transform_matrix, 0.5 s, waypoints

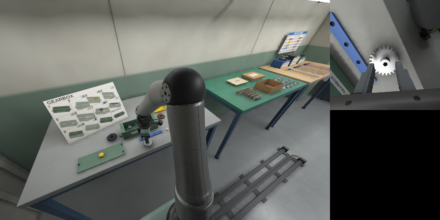R 471 6 56, 0 0 -100, -92 38 0, 36. Base. Camera 10 111 651, 70 -35 -62, -45 -90 0
matrix: -0.382 -0.924 -0.003 0.471 -0.924 0.382 -0.002 0.006 0.003 0.002 -1.000 0.056; gripper: 0.036
base: 0.000 0.000 0.000

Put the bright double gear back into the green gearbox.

matrix: -0.381 -0.925 -0.002 0.471 -0.925 0.381 0.002 0.006 -0.001 0.002 -1.000 0.037
